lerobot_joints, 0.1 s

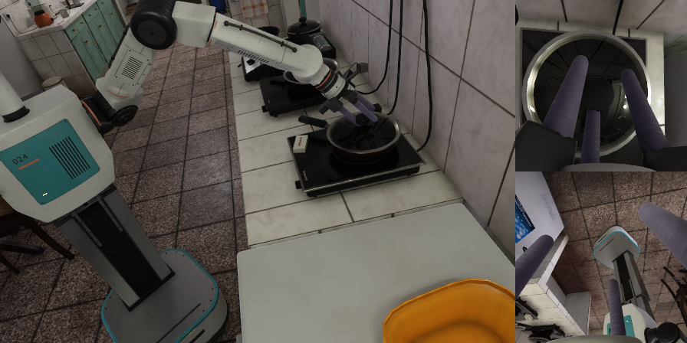R joints 152 -6 -28 78 46 -95 2, 625 -381 249, 0 0 -100, 0 -100 0, 116. L joints 137 17 -41 83 53 -21 -1, 666 731 73, 49 41 -77, 85 -42 32, 49. Torso joints 753. Camera 1156 -3 643, -65 42 -63, 67 72 -21
{"right_j1.pos": 152.4, "right_j2.pos": -5.8, "right_j3.pos": -28.0, "right_j4.pos": 78.2, "right_j5.pos": 46.4, "right_j6.pos": -95.4, "right_j7.pos": 2.4, "right_grip.pos": 100, "left_j1.pos": 137.0, "left_j2.pos": 16.6, "left_j3.pos": -40.8, "left_j4.pos": 83.0, "left_j5.pos": 53.1, "left_j6.pos": -21.1, "left_j7.pos": -0.9, "left_grip.pos": 43, "t1.pos": 753.1}

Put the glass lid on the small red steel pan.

{"right_j1.pos": 152.4, "right_j2.pos": -5.8, "right_j3.pos": -28.0, "right_j4.pos": 78.2, "right_j5.pos": 46.4, "right_j6.pos": -95.3, "right_j7.pos": 2.4, "right_grip.pos": 100, "left_j1.pos": 137.0, "left_j2.pos": 16.6, "left_j3.pos": -40.9, "left_j4.pos": 83.0, "left_j5.pos": 53.1, "left_j6.pos": -21.2, "left_j7.pos": -0.7, "left_grip.pos": 58, "t1.pos": 753.1}
